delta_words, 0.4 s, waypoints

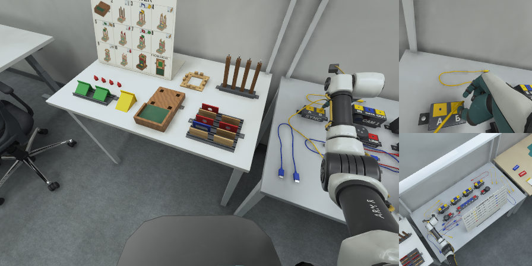R 544 539 529, -14 98 16, 77 0 63, 11, tips 15 29 124, 15 66 125, 6 44 73, -10 40 66, -21 39 59. Base. Head -1 51. Camera 1395, 0 82 57, 100 0 0

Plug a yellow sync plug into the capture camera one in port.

R right 10 up 60 near 50 tipnear 6 tipright 5 close 6t500498500i500500501m500500501r500500500l501500500 B500500500
